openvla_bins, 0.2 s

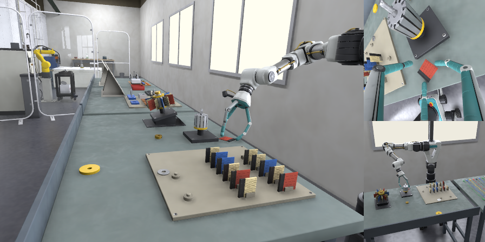R 197 56 1058, -41 88 -22, 56 44 70, 72, tips 0 -44 200, 36 18 199, -38 21 200. Base. Camera 1179, 4 -97 -25

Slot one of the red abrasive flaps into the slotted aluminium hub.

128 128 128 128 128 128 102 128 131 128 124 127 128 130 126 128 128 128 128
